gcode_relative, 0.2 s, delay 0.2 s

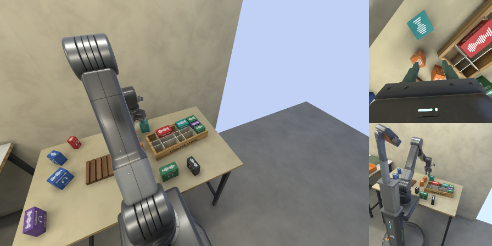R 590 -62 133, 0 0 -100, -61 -79 0, 60. Base. Camera -94 -36 769, 64 -32 -70, -44 -90 0

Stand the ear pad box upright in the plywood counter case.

G91 G1 X3.2 Y6.6 Z-8.2 A0.1 B0.0 C1.1 S60.2
